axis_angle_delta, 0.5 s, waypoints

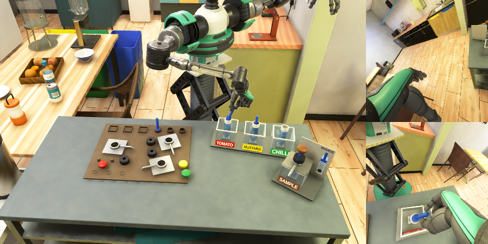R 415 -234 191, -19 -21 -96, -5 98 -20, 9, tips 15 30 124, 15 65 125, 6 43 74, -10 40 66, -21 39 60. L 381 399 464, 0 0 -100, -100 0 0, 96, tips 15 12 123, 21 -106 124, 4 -106 125, -13 -107 122, -28 -104 102. Base. Camera 1083 -1080 985, -59 49 -64, 65 76 -1

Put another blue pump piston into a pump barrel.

right position: 0.0 0.0 0.0; gripper: 0.0; thumb: 0.0 0.5 0.0; index: 0.1 -0.8 0.0; middle: 0.0 0.0 0.0; ring: 0.0 0.0 0.0; little: 0.0 0.0 -0.1
left position: 0.0 0.0 0.0
base: 0.0 0.0 0.0
